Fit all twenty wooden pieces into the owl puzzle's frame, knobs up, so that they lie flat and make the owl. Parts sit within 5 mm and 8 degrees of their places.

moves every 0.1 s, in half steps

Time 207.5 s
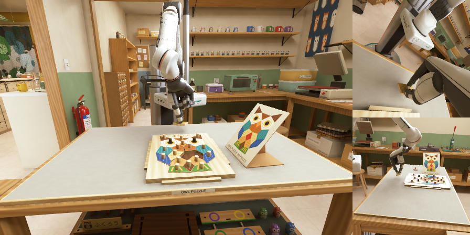C516 R507552440520598496517500598001t521547677i523577679m509563592r486558582l470558575e496427492

R509478435497434499500m500501499r499502499
R509488431497432499500
R510496428499432498500
R510498428499432498500
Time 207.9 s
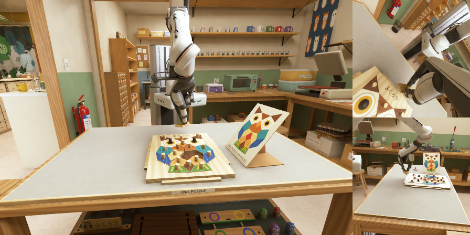C516 R509549425522597506468502595001t521547677i523577679m509563592r486560582l469558575e503435483

R511500430498432497500
R511500430498432497500
R511502430498432497500
R512500429498432497500
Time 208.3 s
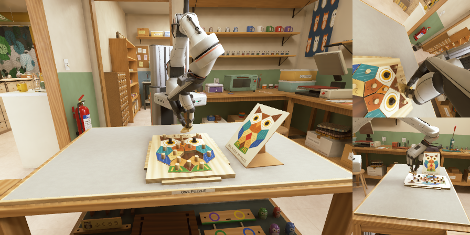C516 R511549412521597516430503572001t521547677i523577679m509563592r486560582l469558575e510445476

R512500429499432498500
R512500429499434498500
R512500429498434497500
R512500429498432497500
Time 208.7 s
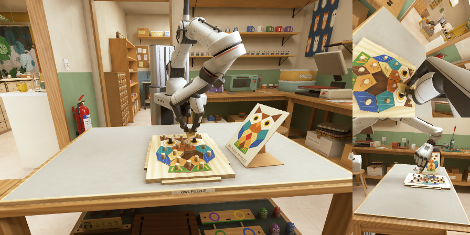C516 R513549395512596526403506523001t521547677i523577679m509563592r486560582l469558575e516454472

R512498432499434498500
R513498433499436498500
R510500440499442498500
R511504449499448498500
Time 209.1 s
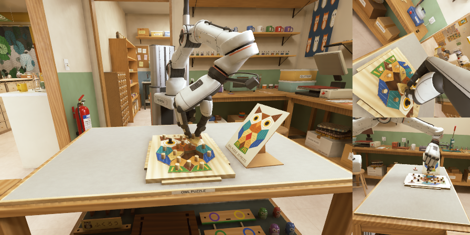C516 R515549383502595531402507483001t521547677i523577679m509563592r486560582l469558575e520458470

R508510460499456498500
R508516471499466498500
R503520486497480499500
R500520496497490499500
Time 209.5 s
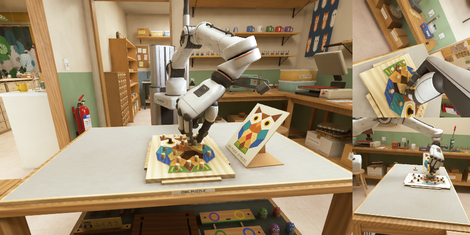C516 R516553377495595532409509459001t521547677i523577679m509563592r486560582l469558575e521459470

R498512501
R499504503
hold
R500498500
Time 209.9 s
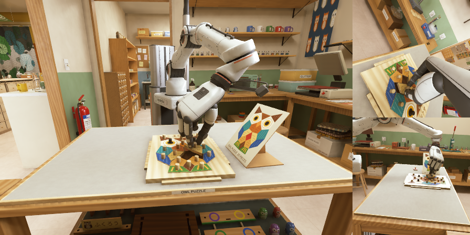C516 R516555377494595531410509458001t521547677i523577679m509563592r486560582l469558575e521459470

hold
hold
hold
hold
R499498503
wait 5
R503502501499500503500
R503504498498500504500
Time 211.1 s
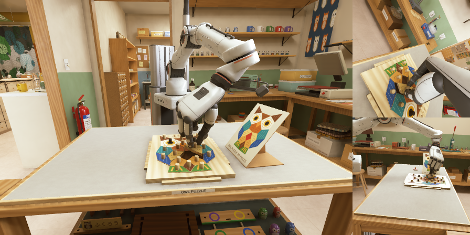C516 R516555376494595531410508458001t521547677i523577679m509563592r486560582l469558575e521460470

R503506501
R499506503
R499508503
R498508501
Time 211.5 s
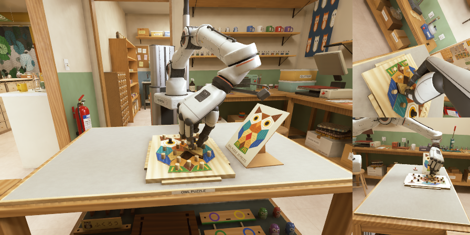C516 R516557376493595530410507458001t521547677i523577679m509563592r486560582l469558575e522460470

R500504500
R502500496498502501500
R502498496496502500500
R502498499494500501500
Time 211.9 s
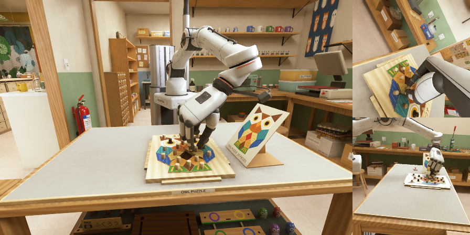C516 R516558375493595529409506458001t521547677i523577679m509563592r486560582l469558575e522462469

R500498504488498503500
R503502508483500503500
R502504511482500502500
R502506511485500502500
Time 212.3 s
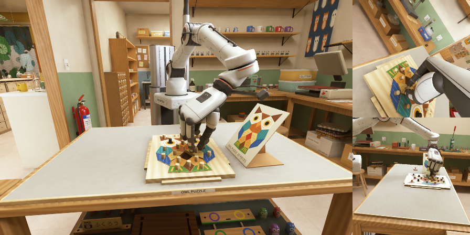C516 R517559375491598519409500458001t521548677i523577679m509563592r486560582l469558575e523455473

R502504511491500501500
R503504508
hold
hold
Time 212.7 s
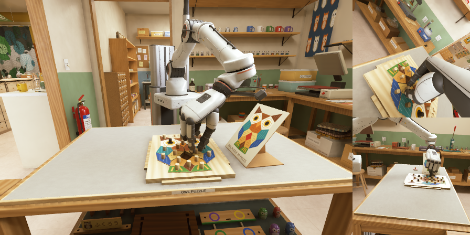C516 R517560376491598515409498458001t521548677i523577679m509563592r486560582l469558575e523452474

hold
Rt502506499i501494498
R501500502t500502500i500498500
Rt500499500i500501500
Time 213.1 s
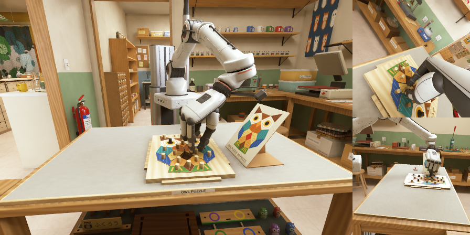C516 R517560376491598515409498458002t521548677i523579680m509563592r486560582l469558575e523452474

Rt500498500
Rt500498499i500502499
R499494503t500498500i499507501
R503480505t501495500i499511500m500500502r500499502l500499502
